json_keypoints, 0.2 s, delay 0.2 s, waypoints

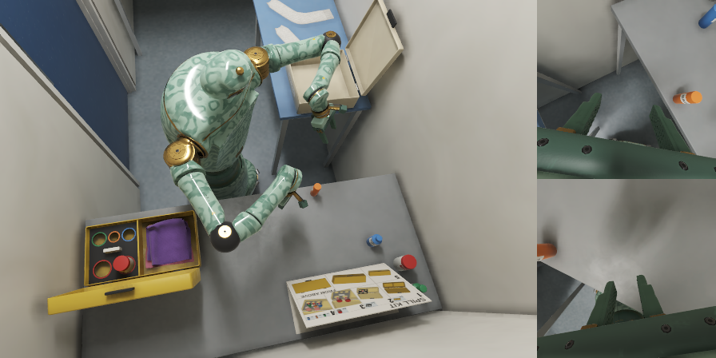R 446 -130 133, 8 -7 -99, -8 -99 7, 30. L 468 204 205, 50 1 -87, 0 -100 -1, 70. Base. Camera 507 -517 1304, -13 35 -93, 86 50 7
{"right": {"points": [437.1, -120.7, 252.1, 448.3, -104.5, 131.1, 444.2, -154.6, 134.5]}, "left": {"points": [407.5, 202.2, 308.5, 467.8, 158.7, 204.1, 467.4, 248.5, 205.1]}, "base": [0.0, 0.0, 0.000]}

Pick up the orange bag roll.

{"right": {"points": [447.2, -105.9, 252.7, 455.5, -82.2, 131.2, 455.8, -145.4, 135.4]}, "left": {"points": [408.3, 202.2, 308.2, 468.1, 158.5, 203.7, 467.9, 248.4, 204.6]}}
